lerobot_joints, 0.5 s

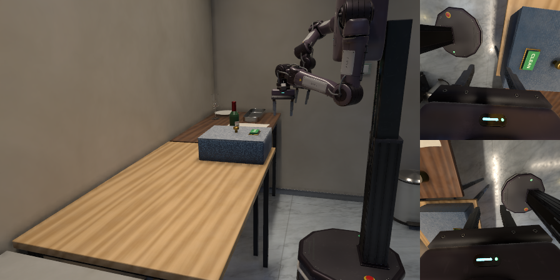R joints 86 66 -121 138 -63 -34 65, 283 -225 1037, 14 0 -99, -99 0 -14, 45. L joints -1 2 -39 108 3 -106 -53, 359 -2 1012, 0 0 -100, 100 0 0, 70. Torso joints 942. Base. Camera 208 1607 1333, 31 -91 -27, -95 -31 -4
{"right_j1.pos": 86.2, "right_j2.pos": 66.3, "right_j3.pos": -121.1, "right_j4.pos": 138.2, "right_j5.pos": -63.0, "right_j6.pos": -33.6, "right_j7.pos": 64.9, "right_grip.pos": 41, "left_j1.pos": -0.9, "left_j2.pos": 1.7, "left_j3.pos": -39.3, "left_j4.pos": 107.8, "left_j5.pos": 2.6, "left_j6.pos": -105.7, "left_j7.pos": -53.2, "left_grip.pos": 64, "t1.pos": 941.5, "forward.pos": 0.0, "left.pos": 0.0, "turn_left.pos": 0.0}

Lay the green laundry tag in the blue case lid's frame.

{"right_j1.pos": 86.2, "right_j2.pos": 66.4, "right_j3.pos": -121.1, "right_j4.pos": 138.4, "right_j5.pos": -63.1, "right_j6.pos": -33.7, "right_j7.pos": 64.9, "right_grip.pos": 41, "left_j1.pos": -1.0, "left_j2.pos": 1.8, "left_j3.pos": -39.4, "left_j4.pos": 107.9, "left_j5.pos": 2.6, "left_j6.pos": -105.7, "left_j7.pos": -53.2, "left_grip.pos": 64, "t1.pos": 941.5, "forward.pos": -0.1, "left.pos": 0.0, "turn_left.pos": 0.0}
